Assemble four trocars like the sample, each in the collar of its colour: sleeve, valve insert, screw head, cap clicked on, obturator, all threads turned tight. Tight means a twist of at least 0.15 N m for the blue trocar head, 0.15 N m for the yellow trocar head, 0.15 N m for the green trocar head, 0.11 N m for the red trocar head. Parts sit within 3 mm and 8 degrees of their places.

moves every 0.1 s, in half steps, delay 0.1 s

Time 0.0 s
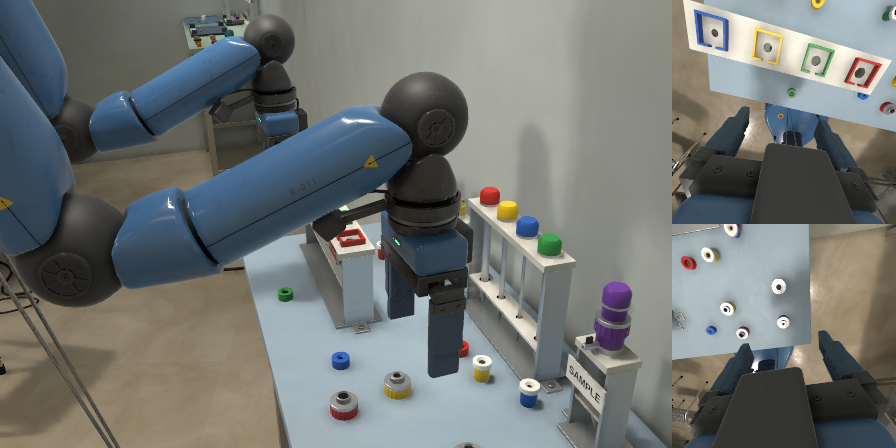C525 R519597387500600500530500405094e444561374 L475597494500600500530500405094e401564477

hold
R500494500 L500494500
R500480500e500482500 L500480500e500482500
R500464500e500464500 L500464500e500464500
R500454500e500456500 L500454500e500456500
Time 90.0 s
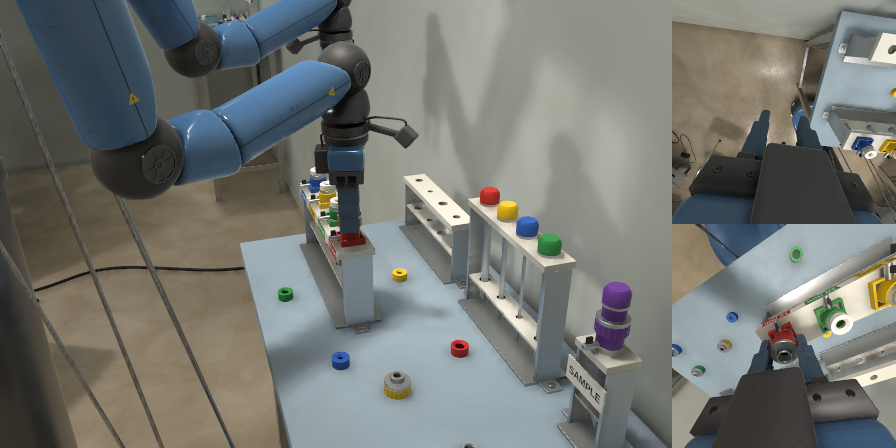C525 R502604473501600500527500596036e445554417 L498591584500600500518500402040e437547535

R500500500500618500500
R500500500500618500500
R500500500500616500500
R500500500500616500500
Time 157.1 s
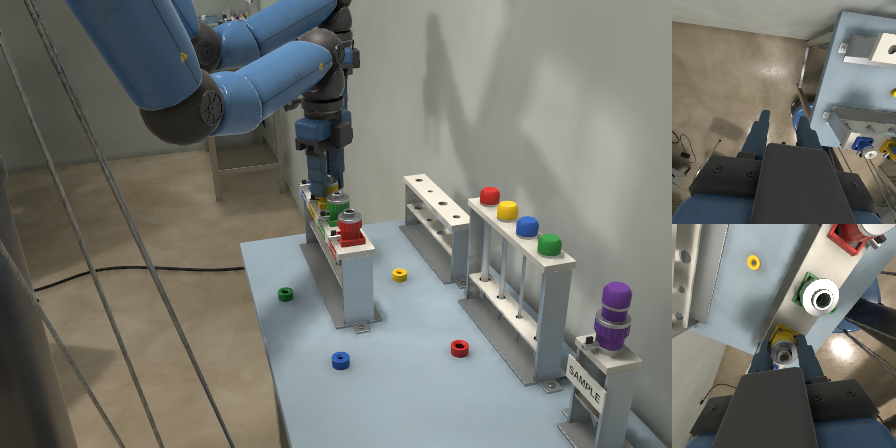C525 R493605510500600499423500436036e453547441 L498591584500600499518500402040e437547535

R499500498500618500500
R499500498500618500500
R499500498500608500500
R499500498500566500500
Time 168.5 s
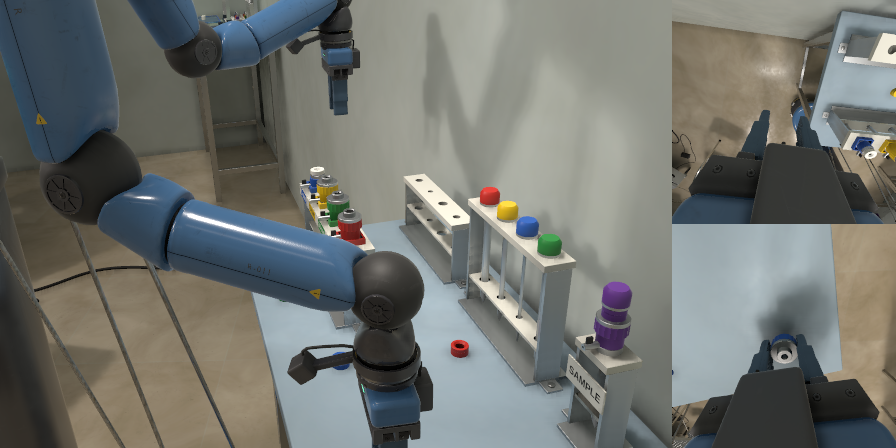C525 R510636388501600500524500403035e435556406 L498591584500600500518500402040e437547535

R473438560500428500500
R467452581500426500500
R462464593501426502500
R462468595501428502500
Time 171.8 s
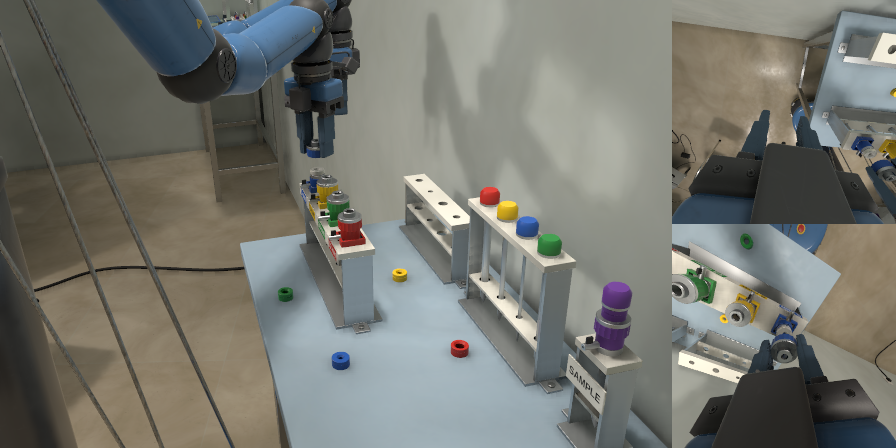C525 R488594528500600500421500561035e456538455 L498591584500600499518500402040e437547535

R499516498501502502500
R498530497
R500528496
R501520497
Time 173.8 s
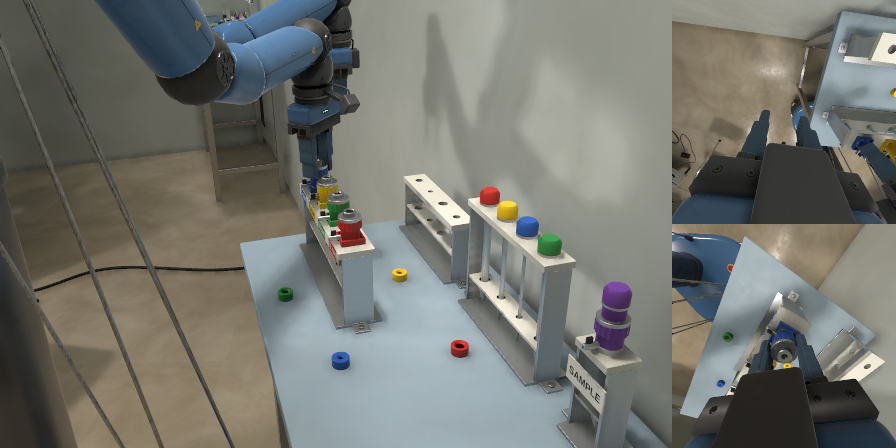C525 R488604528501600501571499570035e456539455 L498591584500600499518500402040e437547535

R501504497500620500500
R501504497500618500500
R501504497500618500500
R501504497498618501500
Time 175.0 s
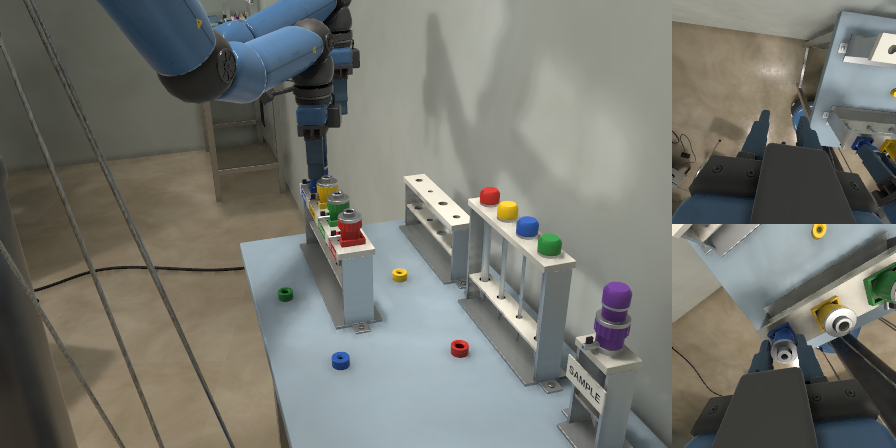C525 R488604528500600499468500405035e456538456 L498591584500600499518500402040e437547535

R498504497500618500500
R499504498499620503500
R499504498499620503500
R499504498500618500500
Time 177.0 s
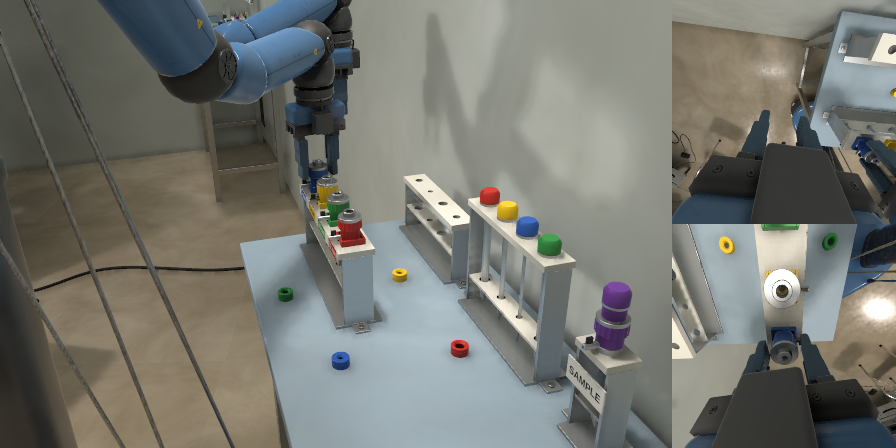C525 R488604528499600500419499441045e456538455 L498591584500600499518500402040e437547535

R499500498500382500500
R500500500500382500500
R500500500500382500500
R500500500500384500500
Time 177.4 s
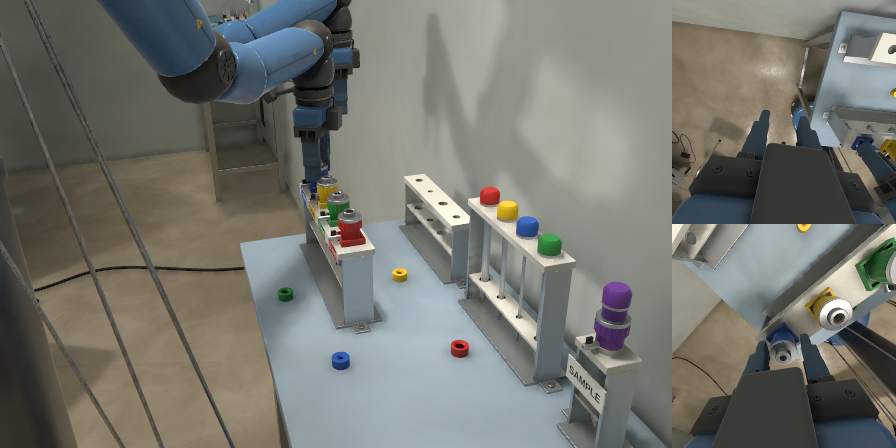C525 R488604528500600499496499400045e456538455 L498591584500600499518500402040e437547535

R500500500499384498500
R500498500499382498500
R498498501500382500500
R500500500500384500500
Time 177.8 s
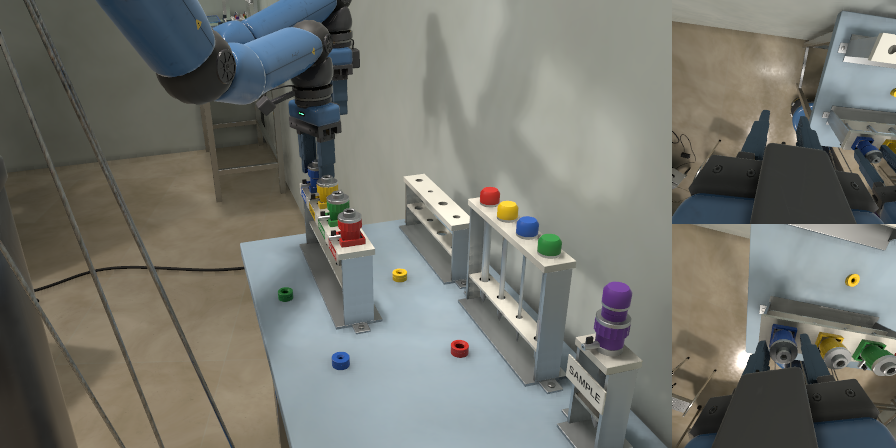C525 R488604528501600500575499434045e456538455 L498591584500600499518500402040e437547535

R500500500500384500500
R500500500500382500500
R500498500500382500500
R500498500500382500500
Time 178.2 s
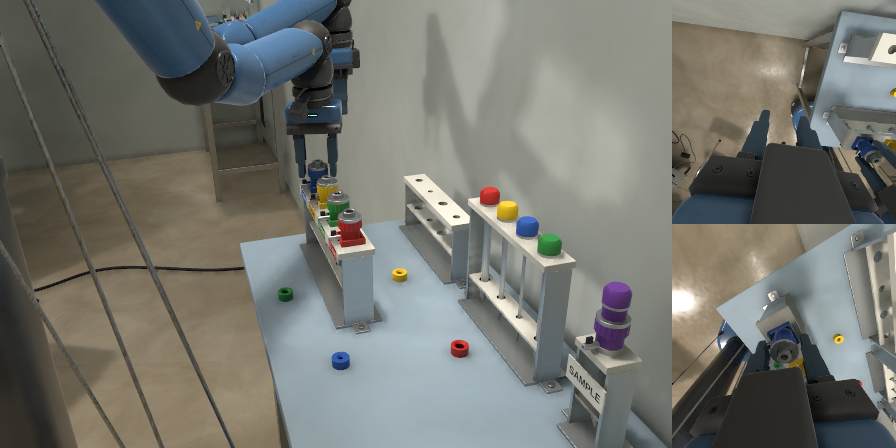C525 R488604528501600501599499517045e456539455 L498591584500600499518500402040e437547535

R500500500500382500500
R500500500499384498500
R500500500499384498500
R497498499500382500500
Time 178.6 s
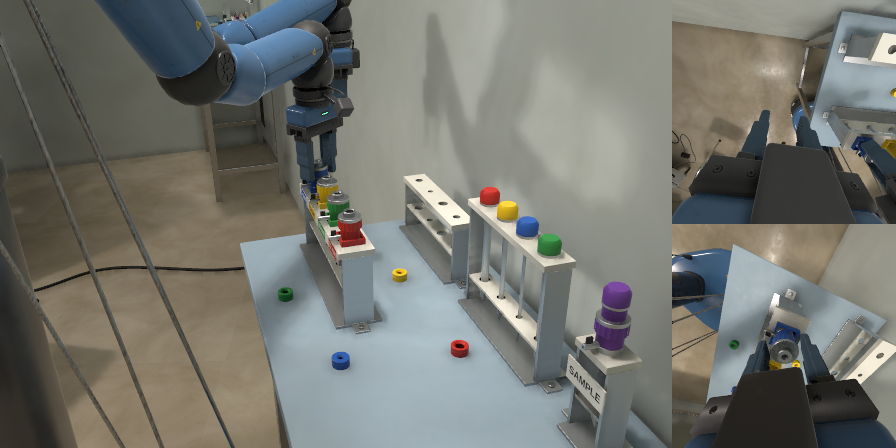C525 R488605528501600501549499587045e456538455 L498591584500600499518500402040e437547535

R497498499500382500500
R500500500500384500500
R500500500500384500486
R500500500500382500500
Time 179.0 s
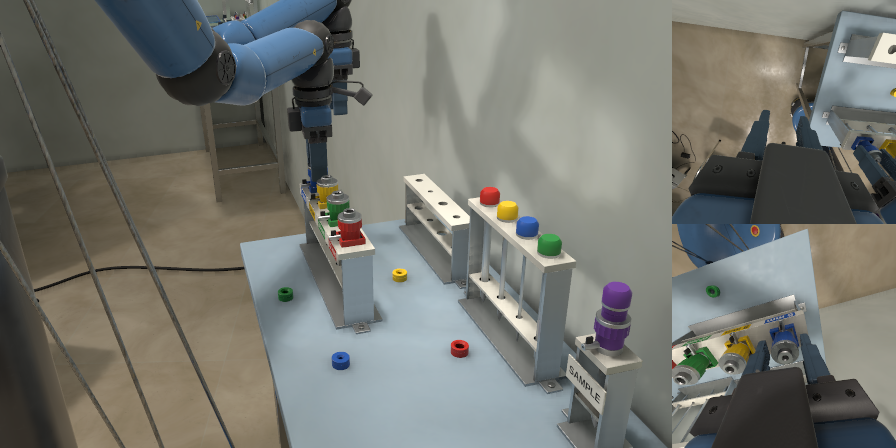C525 R488604528500600501463499593045e456538455 L498591584500600499518500402040e437547535

R499500498500390500500
R500500500500432500500
R500500500500484500500
R500500500500546500500
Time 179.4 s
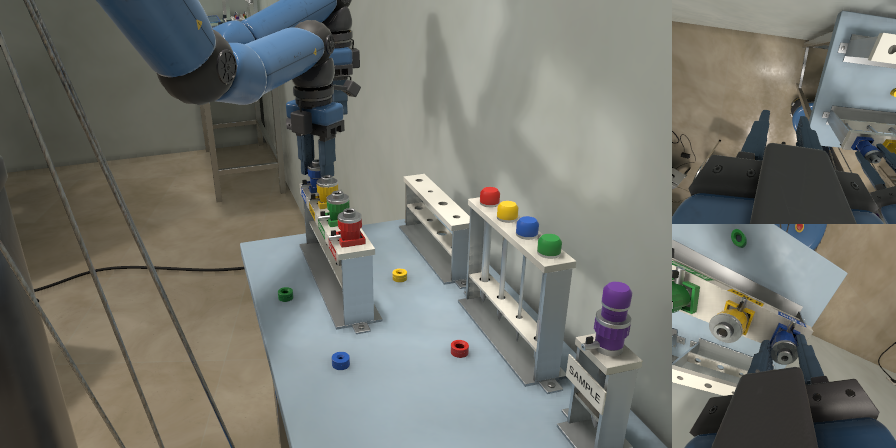C525 R488605528499600500422499563036e456538455 L498591584500600499518500402040e437547535

R499500498500594500494
R500500500500614500500
R500500500500616500500
R502500499500618500500
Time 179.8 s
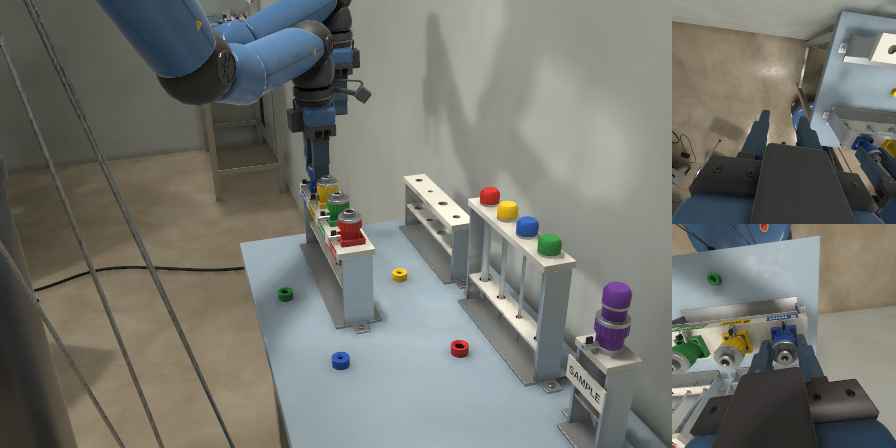C525 R488605528500600501490499599036e456538455 L498591584500600499518500402040e437547535

R502500499500618500500
R501500497500618500500
R501500497500618500500
R501500497500618500500
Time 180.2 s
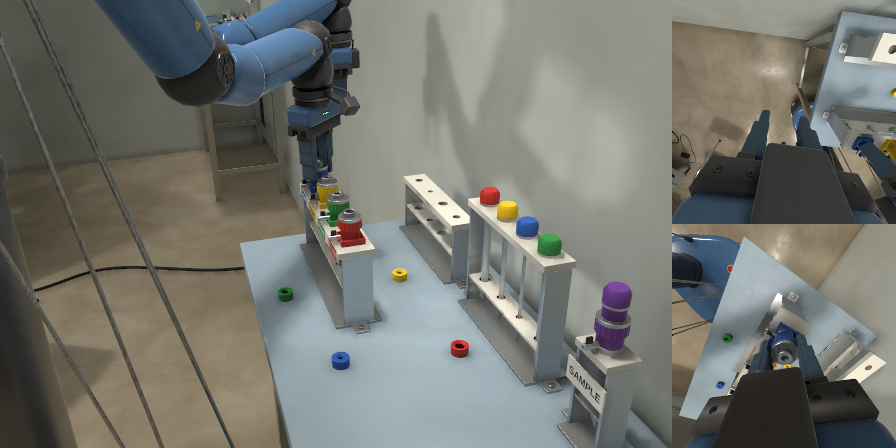C525 R488605528500600501572499570036e455539454 L498591585500600499518499402040e437547535

R501500497498616501500
R501500497498616501500
R501500497498618501500
R500500496500618500500
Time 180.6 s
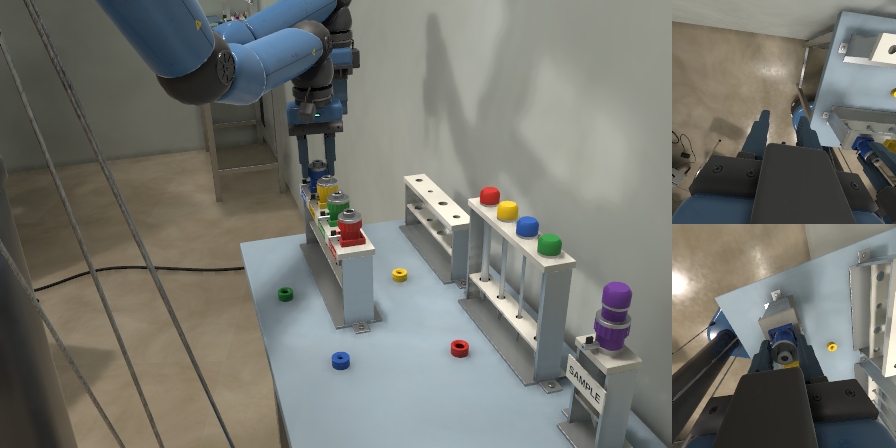C525 R488605528501600500599500488036e456538455 L498591585500600499518499402040e437547535

R500500496500618500500
R498500497498618501500
R498500497498616501500
R498500497498616501500
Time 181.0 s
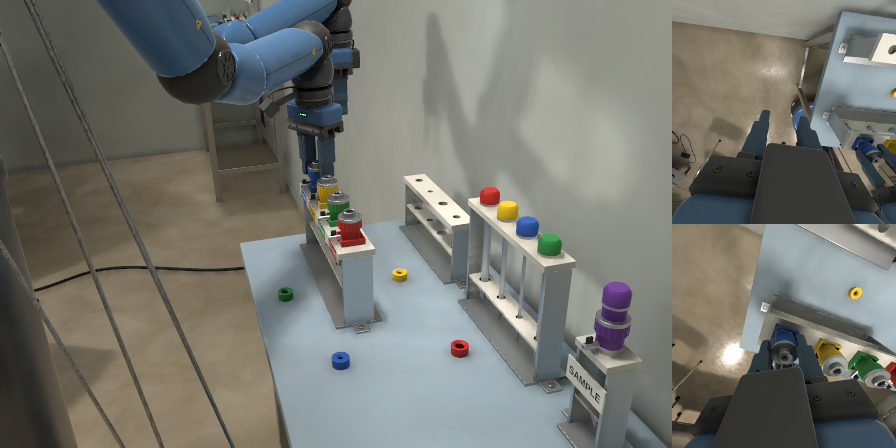C525 R488605528501600500553500415036e456538455 L498591584500600499518500402040e437547535

R498500497498618501500
R498500497500618500500
R499500498500616500500
R499500498500618500500
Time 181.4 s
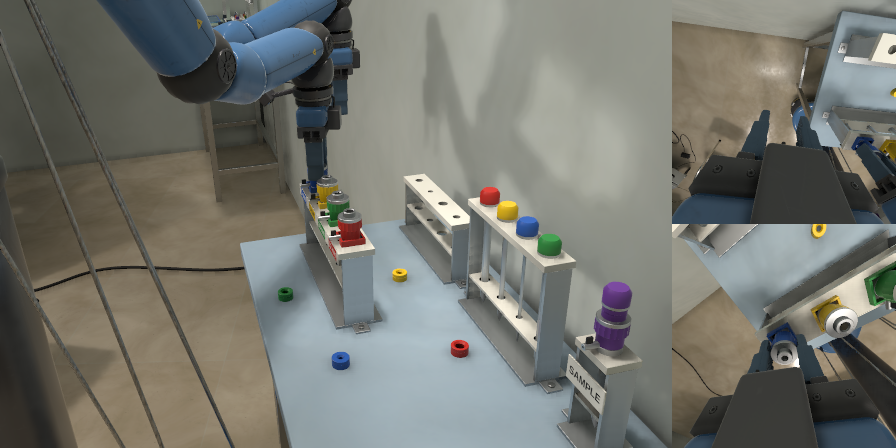C525 R488605528500600499468499405036e456538455 L498591584500600499518500402040e437547535

R499500498500618500500
R499500498500618500500
R499500498500618500500
R500500500500618500500
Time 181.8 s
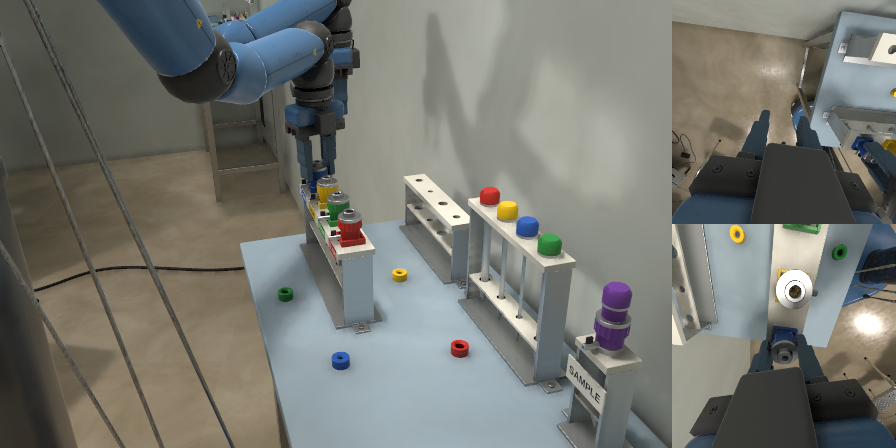C525 R488605528500600500406499466036e456538455 L498591584500600499518500402040e437547535

R500500500500608500500
R500500500500568500500
hold
hold
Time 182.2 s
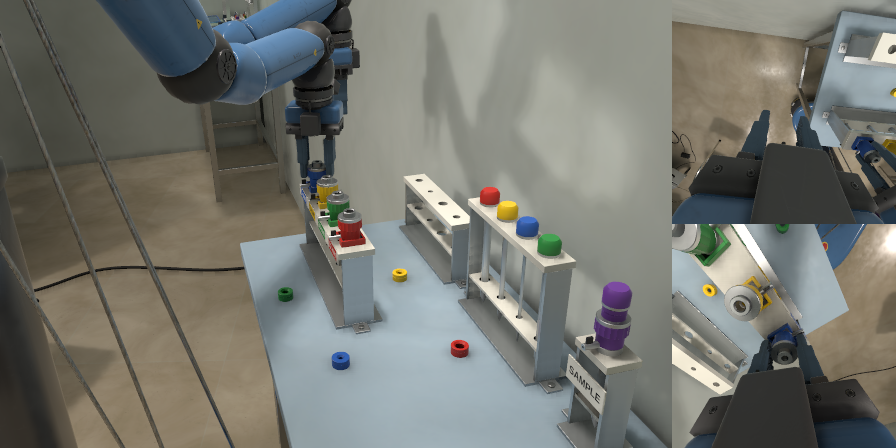C525 R488605528499600500402499518036e456538455 L498591584500600499518500402040e437547535

R500500500500500500500
R500500500500500500510
R500500500500502500509
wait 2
R500498500500490500500
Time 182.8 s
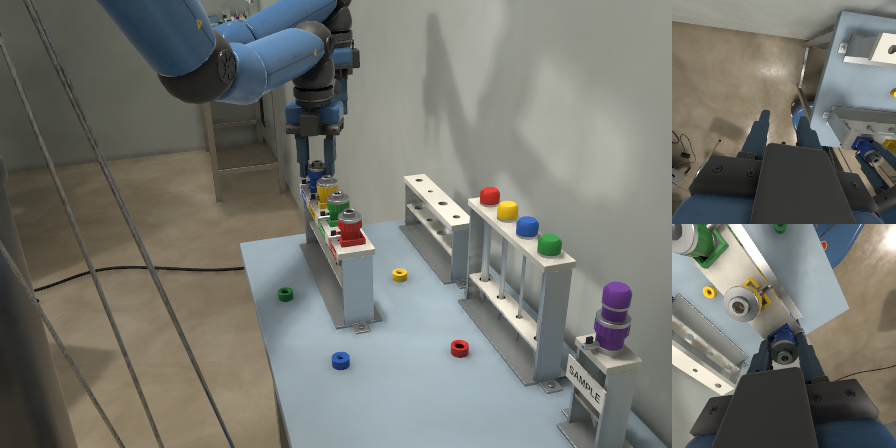C525 R488605528499600500402499519045e456538455 L498591584500600499518500402040e437547535

R500498500500448500500
R500500500500406500500
R500500500500388500500
R499498498500384500500
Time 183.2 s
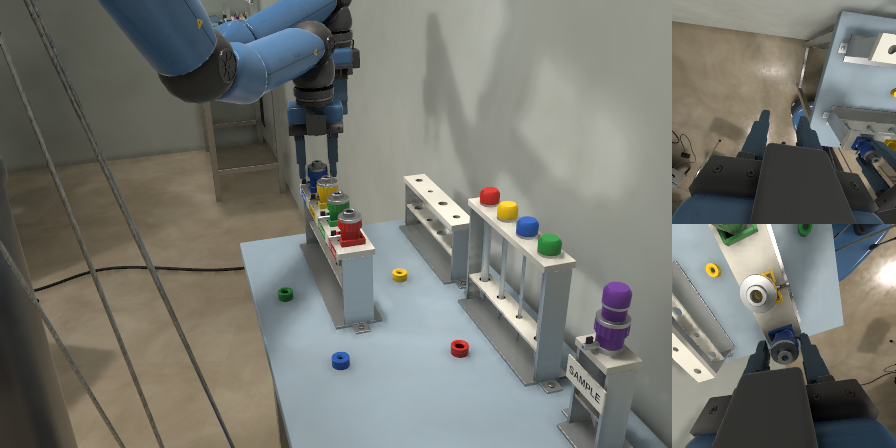C525 R488605528499600499404499471045e456538456 L498591584500600499518500402040e437547535

R499498498500382500500
R500500500500382500500
R500500500500382500500
R500500500500382500500
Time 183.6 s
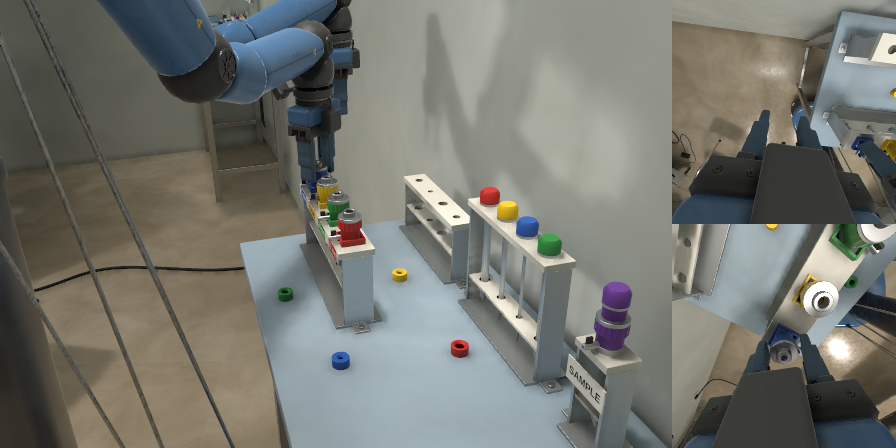C525 R488605528500600499463499407045e456538456 L498591584500600499518500402040e437547535

R500500500500382500500
R500500500500384500500
R499500498500384500500
R499500498500382500500
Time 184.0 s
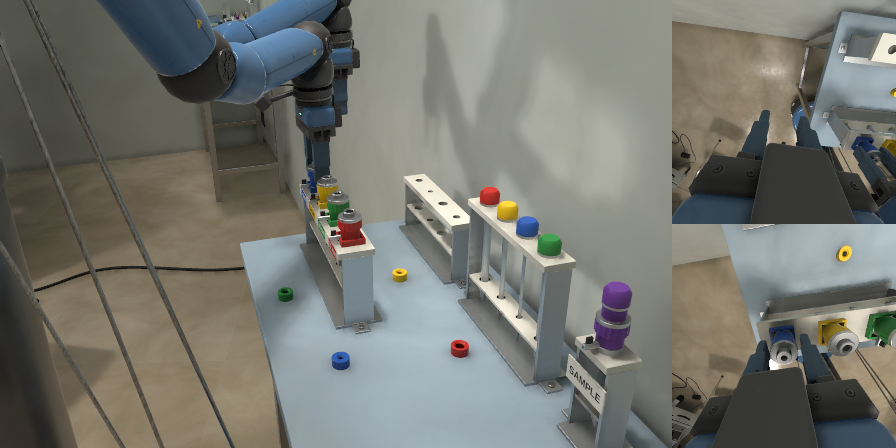C525 R488605528500600500549499413045e456538455 L498591584500600499518500402040e437547535

R500498500500382500500
R501498502500382500500
R500498500499384498500
R500500500500384500500
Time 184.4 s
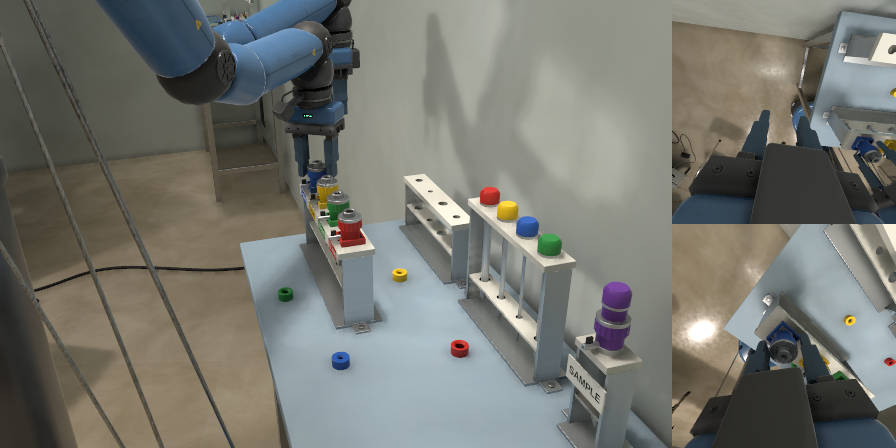C525 R488605528501600500599499484045e456538455 L498591584500600499518500402040e437547535

R500500500500382500500
R500498500500382500500
R498500501500384500500
R500500500500384500500
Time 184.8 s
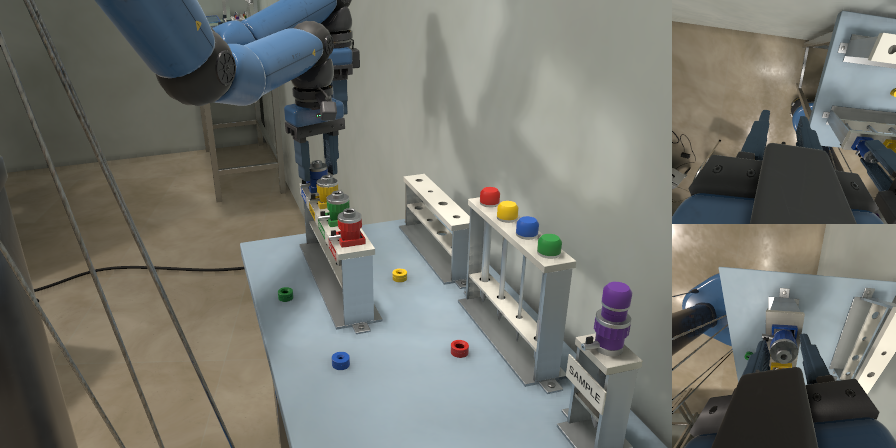C525 R488605528500600500575500567045e456538455 L498591584500600499518500402040e437547535

R500498500500382500500
R500498500500382500500
R499500498500384500500
R499500498500384500487
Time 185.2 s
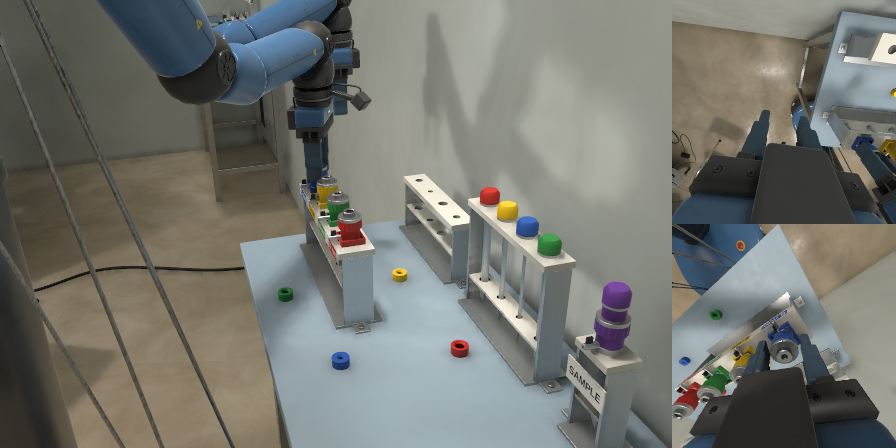C525 R488605528500600500495500600045e456538455 L498591584500600499518500402040e437547535

R499500498500382500500
R500500500500390500500
R500500500500432500500
R500498500500484500500
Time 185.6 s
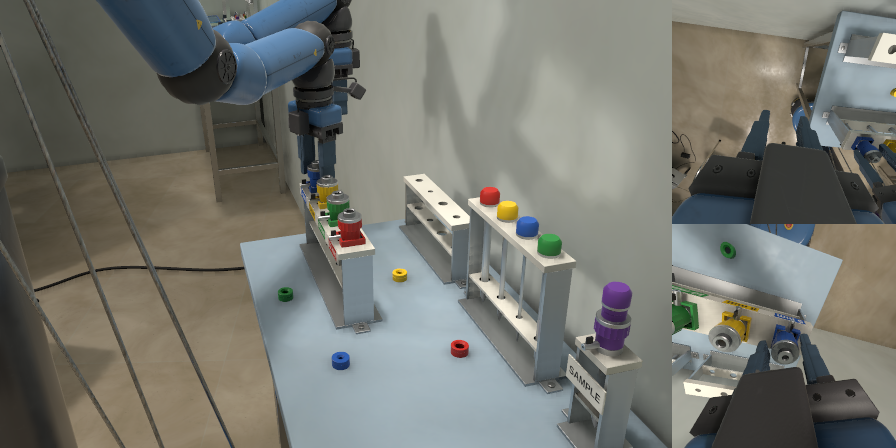C525 R488605528499600500424499565036e456538455 L498591584500600499518500402040e437547535

R499500498500546500500
R499500498500594500500
R500500500500614500494
R500500500500618500500
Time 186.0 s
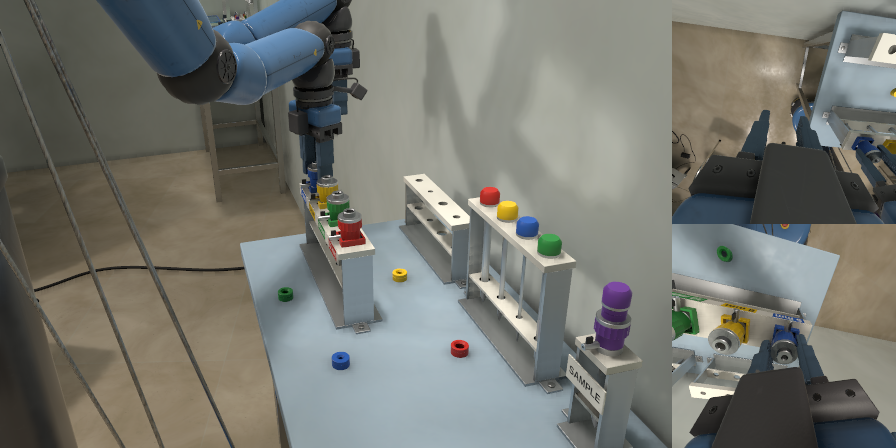C525 R488605528499600500458499591036e456538455 L498591584500600499518500402040e437547535

R500500500502618499500
R500500500502616499500
R502500499500616500500
R502500499500618500500
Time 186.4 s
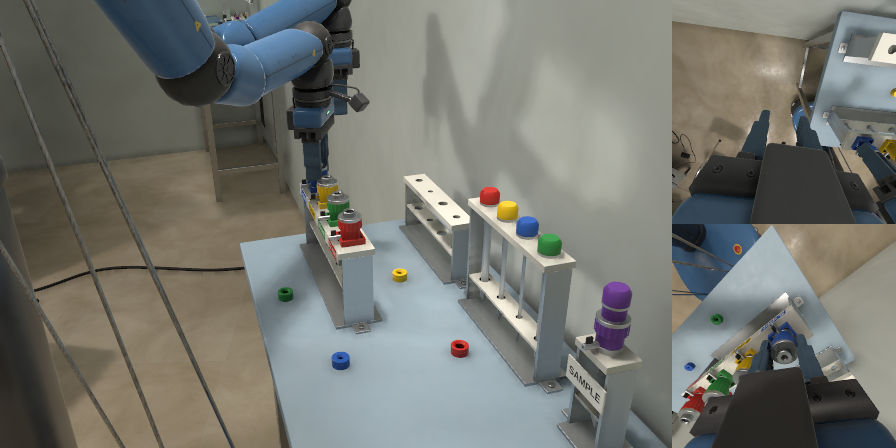C525 R488605528500600501544499590036e456539455 L498591584500600499518500402040e437547535

R502500499500618500500
R502500499500618500500
R502500499500618500500
R502500499500618500500
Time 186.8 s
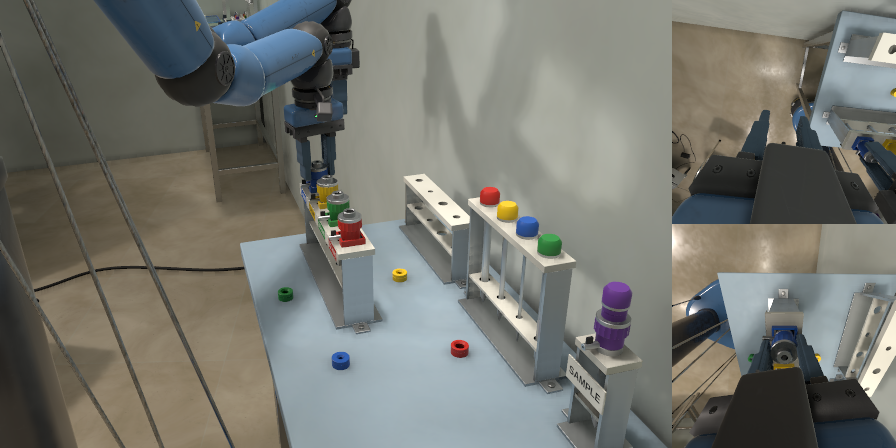C525 R488605528501600501598499522036e456539455 L498591585500600499518499402040e437547535

R501500497498616501500
R501500497498616501500
R501500497497618499500
R501500497499618498500
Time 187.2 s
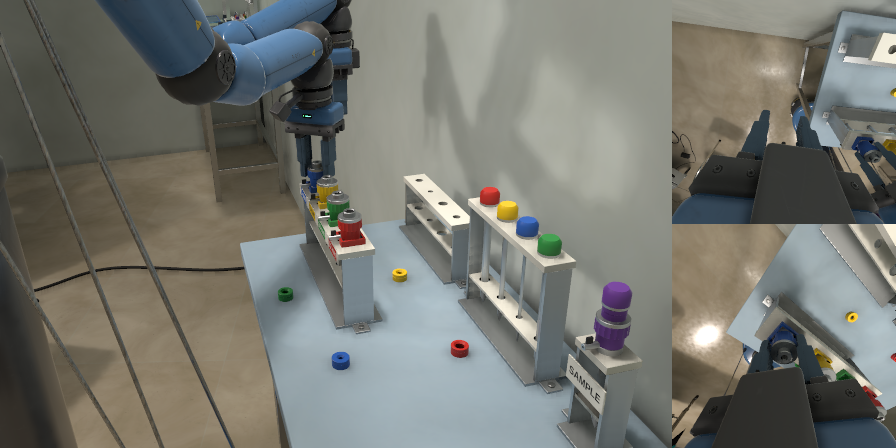C525 R488605528500600500578500438036e456538455 L498591585500600499518499402040e437547535

R501500497500618500500
R501500497500618500500
R501500497498616501500
R499500498498616501500
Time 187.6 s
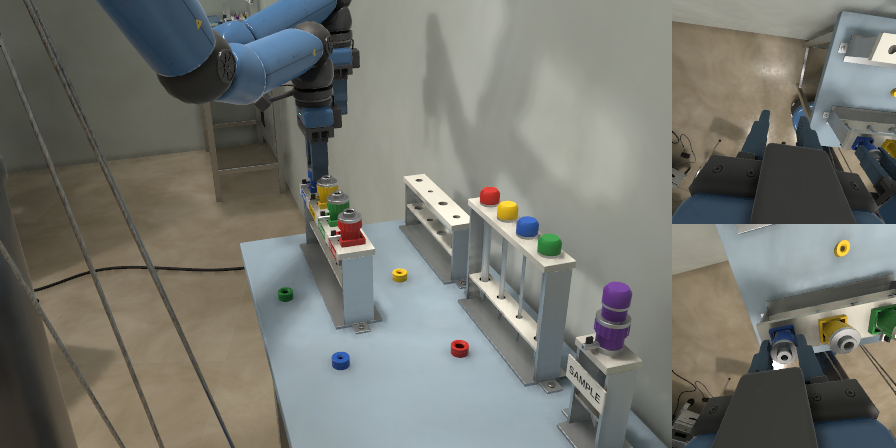C525 R488605528500600500500500400036e456538455 L498591584500600499518500402040e437547535

R499500498498618501500
R499500498500618500500
R499500498500618500500
R499500498500618500500
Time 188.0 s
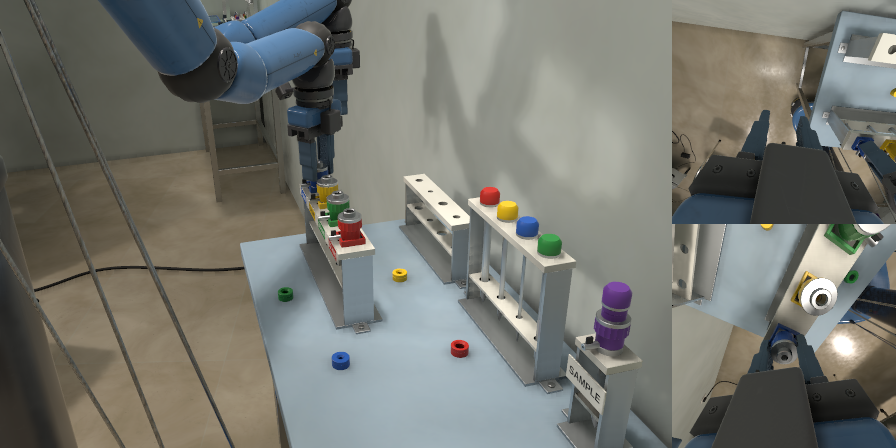C525 R488605528500600500423500437036e456538455 L498591584500600499518500402040e437547535

R499500498498618501500
R499500498500608500500
R499500498500566500500
R499500498500524500500
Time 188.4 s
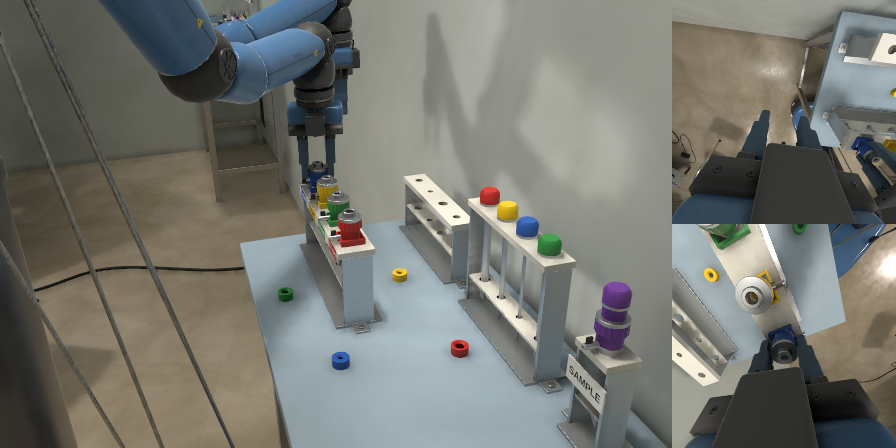C525 R488605528499600500401499513036e456538455 L498591584500600499518500402040e437547535

hold
hold
R499500498500502500510
hold
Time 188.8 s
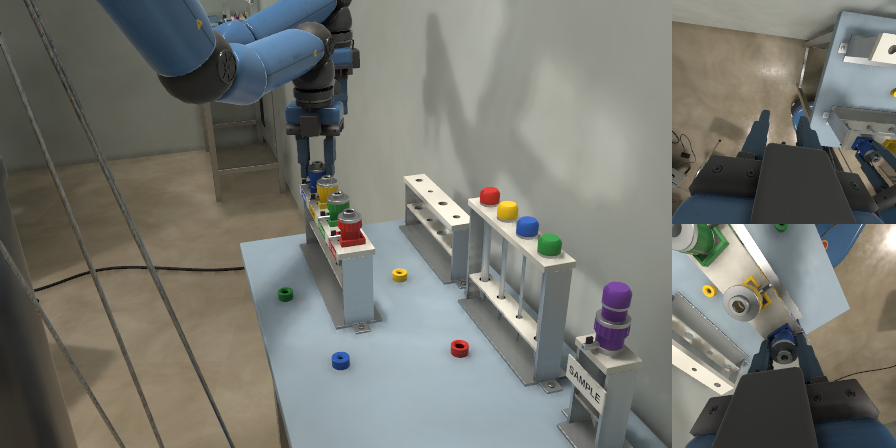C525 R488605528499600500402499518036e456538455 L498591584500600499518500402040e437547535

hold
R499500498498490501500
R499500498498450501500
R500498500500408500500
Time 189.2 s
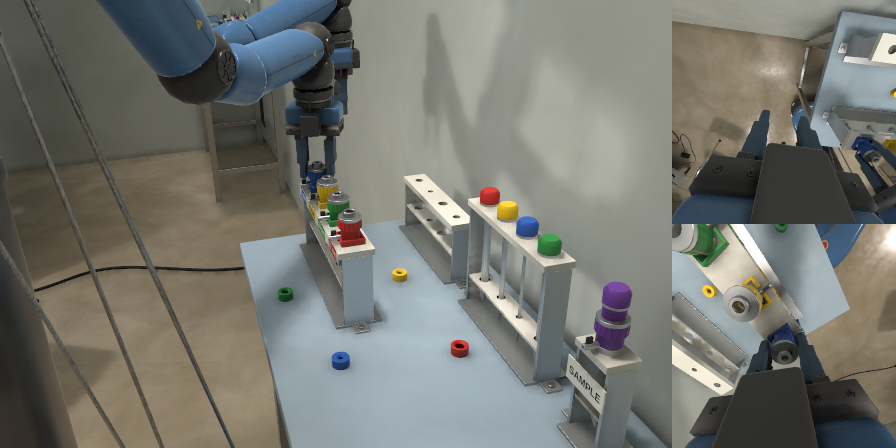C525 R488605528499600500401499511046e456538455 L498591584500600499518500402040e437547535

R500498500500390500500
R500498500500386500500
R500498500500386500500
R500500500500386500500
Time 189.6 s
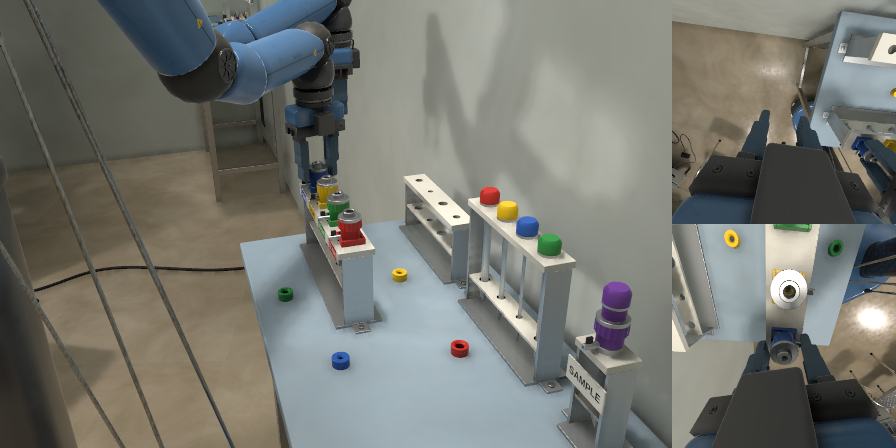C525 R488605528500600499425499434046e456538456 L498591584500600499518500402040e437547535

R500500500500386500500
R500500500500386500500
R500500500500386500500
R500500500500386500486
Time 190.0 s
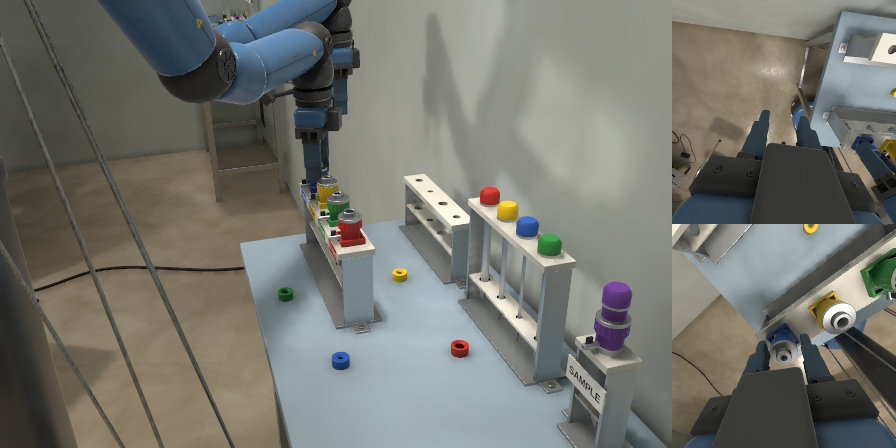C525 R488605528500600499502499400046e456538455 L498591584500600499518500402040e437547535

R500498500500386500500
R500498500500394500500
R500500500500434500500
R500500500500486500500
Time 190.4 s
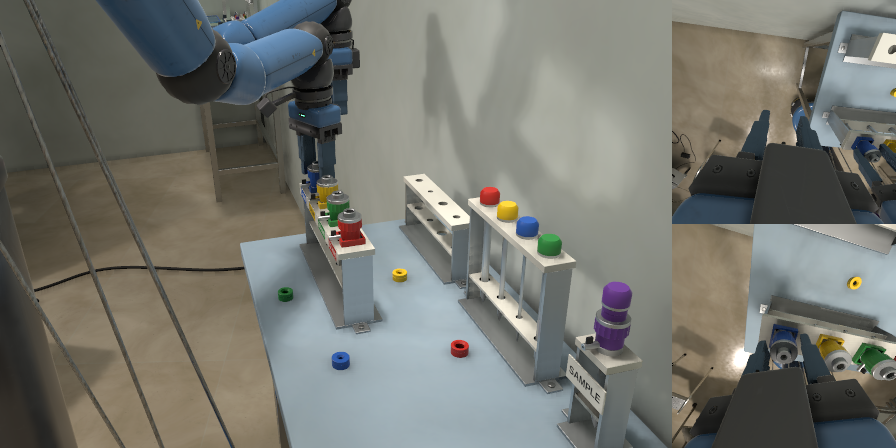C525 R488605528501600500573499431041e456538455 L498591584500600499518500402040e437547535

R499500498500544500500
R499500498500590500500
R499500498500612500494
R499500498500614500500
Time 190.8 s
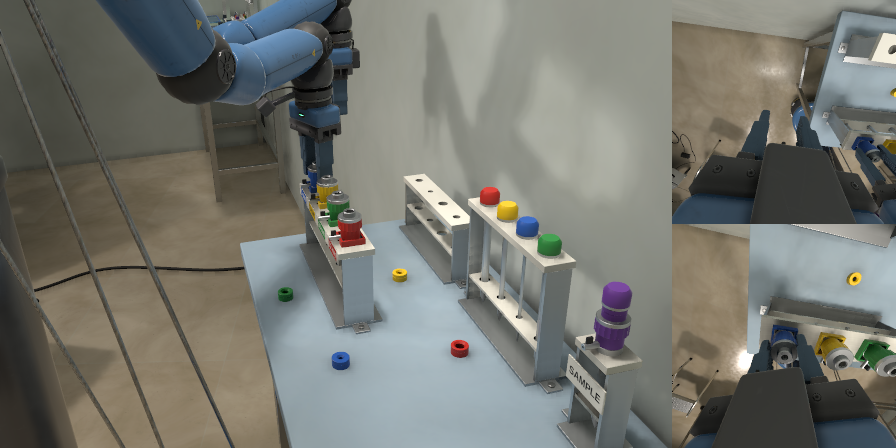C525 R488605528501600500538499408036e456538455 L498591584500600499518500402040e437547535

R499500498500614500500
R499500498500614500500
R499500498500614500500
R499500498500614500500
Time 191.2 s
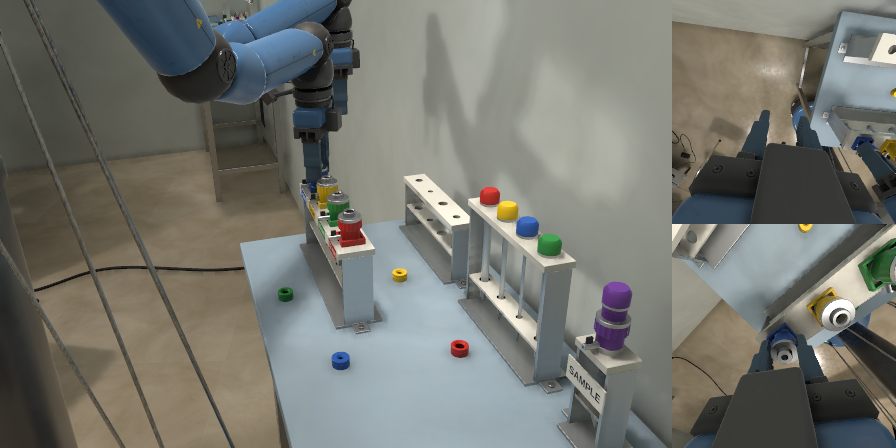C525 R488605528500600499454500411036e456538456 L498591584500600499518500402040e437547535

R499500498500614500500
R499500498500616500500
R499500498501616502500
R499500498499610503500
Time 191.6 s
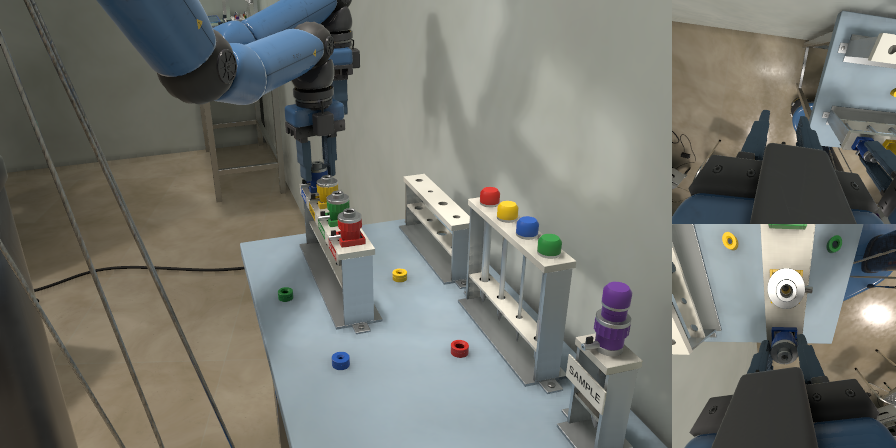C525 R488605528500600500403500476037e456538455 L498591584500600499518500402040e437547535

R500500500498570501500
R500500500500526500500
hold
hold
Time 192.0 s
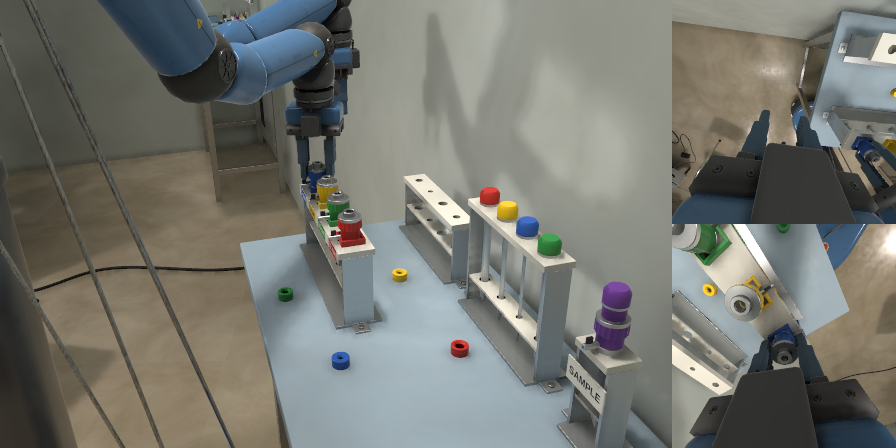C525 R488605528499600500401499516036e456538455 L498591584500600499518500402040e437547535

R500500500500504500515
hold
R500500500500502500500
hold
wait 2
